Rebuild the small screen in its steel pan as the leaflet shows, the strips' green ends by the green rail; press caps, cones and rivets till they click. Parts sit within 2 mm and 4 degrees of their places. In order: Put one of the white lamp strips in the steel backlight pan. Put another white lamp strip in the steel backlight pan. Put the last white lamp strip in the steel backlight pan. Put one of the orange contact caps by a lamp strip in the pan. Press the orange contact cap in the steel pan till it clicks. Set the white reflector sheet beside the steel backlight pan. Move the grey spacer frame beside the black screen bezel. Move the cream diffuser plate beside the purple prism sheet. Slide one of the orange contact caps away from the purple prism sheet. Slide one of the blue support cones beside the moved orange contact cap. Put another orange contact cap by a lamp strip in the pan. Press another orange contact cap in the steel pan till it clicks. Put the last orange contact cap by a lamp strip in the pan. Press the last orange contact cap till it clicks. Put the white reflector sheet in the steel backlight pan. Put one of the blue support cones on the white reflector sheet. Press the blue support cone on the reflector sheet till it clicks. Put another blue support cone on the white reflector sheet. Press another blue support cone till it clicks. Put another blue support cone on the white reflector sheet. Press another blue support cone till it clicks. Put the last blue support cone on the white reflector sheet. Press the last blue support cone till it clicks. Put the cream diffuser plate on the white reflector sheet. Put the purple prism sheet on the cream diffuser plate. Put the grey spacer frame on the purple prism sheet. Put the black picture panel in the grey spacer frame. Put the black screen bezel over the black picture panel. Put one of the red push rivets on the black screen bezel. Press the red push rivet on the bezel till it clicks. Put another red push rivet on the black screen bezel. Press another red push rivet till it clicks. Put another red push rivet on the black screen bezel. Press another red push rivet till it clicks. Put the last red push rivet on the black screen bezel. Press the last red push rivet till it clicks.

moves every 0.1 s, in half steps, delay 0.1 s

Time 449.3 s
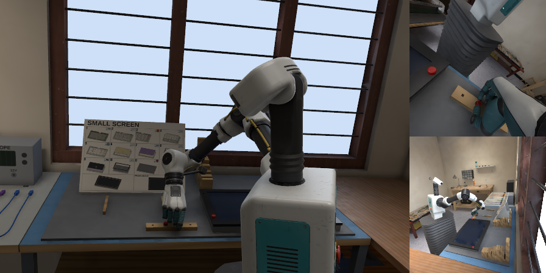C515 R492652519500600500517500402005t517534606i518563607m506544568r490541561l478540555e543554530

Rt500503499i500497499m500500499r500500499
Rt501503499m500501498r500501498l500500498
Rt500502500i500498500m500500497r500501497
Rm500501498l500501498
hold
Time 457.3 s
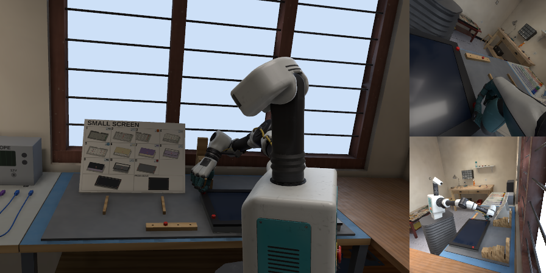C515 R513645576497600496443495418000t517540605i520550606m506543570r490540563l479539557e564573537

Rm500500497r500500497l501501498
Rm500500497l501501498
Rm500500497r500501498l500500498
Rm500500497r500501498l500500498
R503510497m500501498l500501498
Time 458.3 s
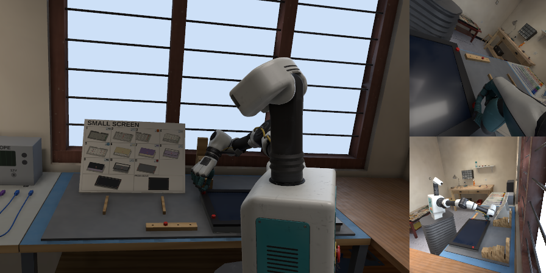C515 R513643576497600496443495418000t517540606i520550607m507544564r490541558l479541552e565573537

R473482439l500499506
R459494415500500498500m500500505r500500502
R452500401502500498500t500498500r500500502
R449504397r500500502
R449506397502500500500r500500502
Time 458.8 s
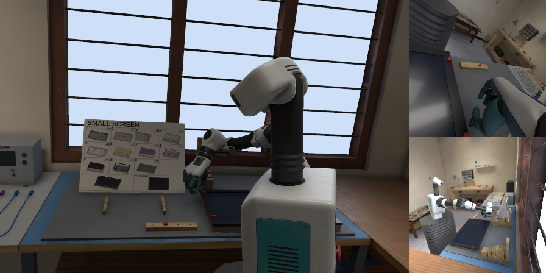C515 R506640563498600497443496418010t517529607i518565608m507543574r490540564l479539559e574571536

R449506397
R449506397
R447506396500500500500
R449508398502502498500
R450510403
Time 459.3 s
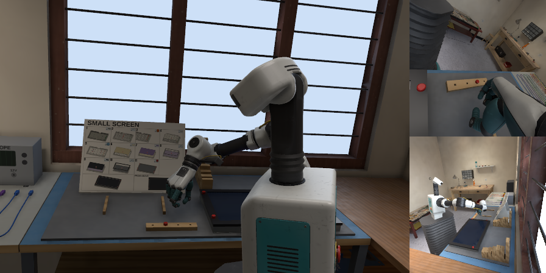C515 R492643535499600499443498418010t518529607i518565608m507543575r490540566l479539560e572567535

R459514417
R470518440500500500500
R483516466
R493508484
hold
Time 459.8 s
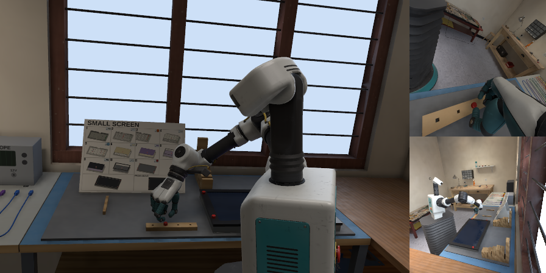C515 R483646518501600500443501418010t518529607i518565608m507543575r490540566l479539560e560558534

hold
hold
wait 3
R500498500
hold
hold
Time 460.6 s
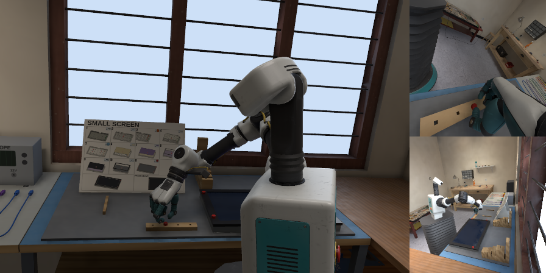C515 R482647518500600500443500418010t518529607i518565608m507543575r490540566l479539560e560558534

hold
R502506500
R502518500
R502522500
R502520498
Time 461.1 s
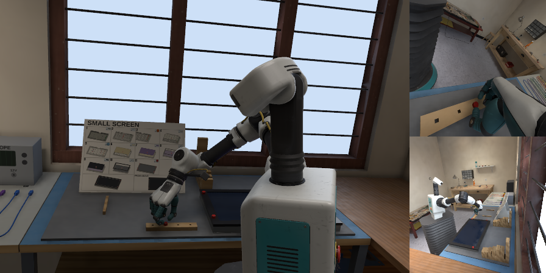C515 R482650518500600500443500418010t518529607i518565608m507543575r490540566l479539560e559558534

hold
hold
hold
Rt500505500i500495500
hold
R500498498
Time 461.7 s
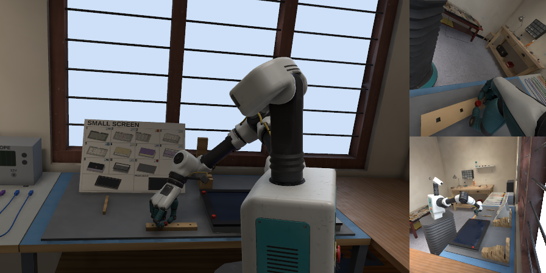C515 R482652518500600500443500418007t518531606i518563607m507543575r490540566l479539560e558559534

Ri501496501
Rt500501500i501496501
Rt500498500i500499500
Rt500501498i500498498m500500498r500501499l500500499
R502500498t501505497i501496497m500500497r500500497l501500497
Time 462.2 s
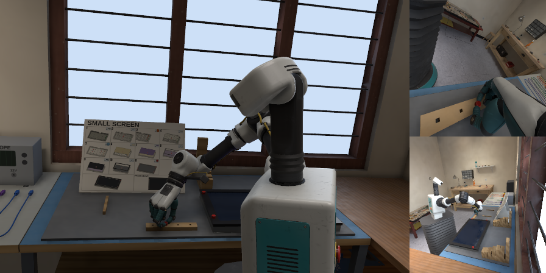C515 R482652518500600500443500418004t517532607i519559608m507543575r490540566l479539560e557559534

Rt501507496i501495497m500500497
Ri501493497m500500497r500500497l501501497
Rt501506498m500500497r500500497l501500497
Ri501493498m500500497r500500497
Rm500500497r500500497l500500498
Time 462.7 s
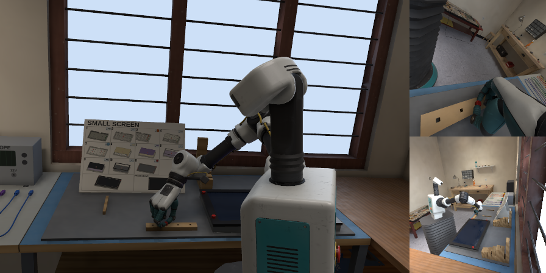C515 R482652518500600500443500418002t518534605i518559607m507543570r490540561l479539555e557559534

R502496498i501493497m500500497r500501497l500500498
R502488498
R502478498t500506497m500500497r500501498l500501498
R502466498
R504458499
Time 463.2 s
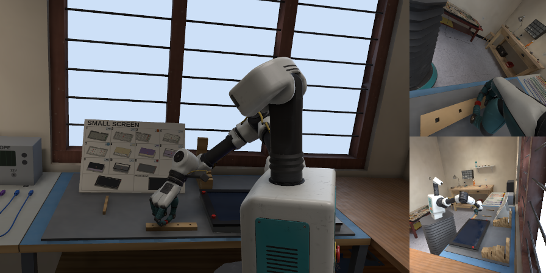C515 R482650518500600500443500418002t518534606i518559608m507543565r490541558l479540552e559559534

R508446502500500502500t500507497i501492496m500501498r499501499l500501499
R509440504497500503500
R511448505
R510462502498500502500m500501500r500502499l500501500
R506480499498500500500
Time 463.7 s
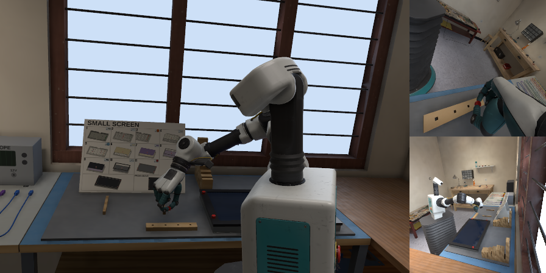C515 R484638519498600499442498418002t518534606i518558608m507544563r490542556l478541551e567559534

R502490498
hold
hold
B499499497
B497497490
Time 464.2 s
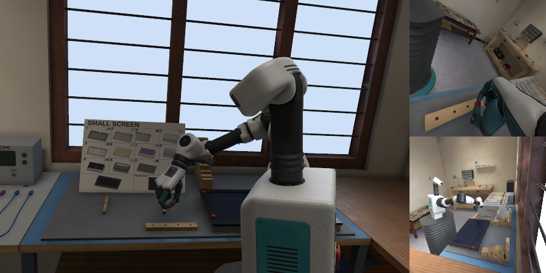C515 R484636520498600498442497418003t518534606i518558608m507545563r490543556l478542551e568559534

B494493478
B491489466
B487485455
B484482445
B482480437
